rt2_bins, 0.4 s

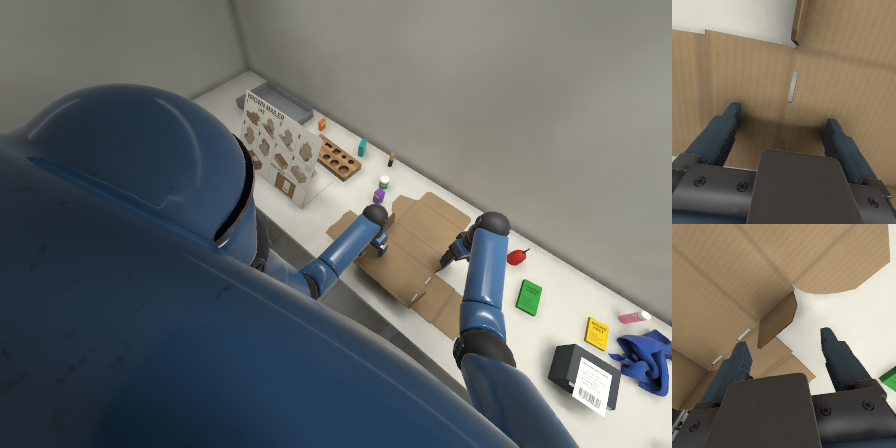R 577 -37 99, 0 0 -100, 82 -57 0, 79. L 472 222 18, 9 0 -100, -4 -100 0, 92. Base. Camera 78 45 890, 37 33 -87, 66 -75 0

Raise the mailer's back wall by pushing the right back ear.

0 128 136 124 128 128 230 1 128 129 116 128 128 128 5 128 128 128
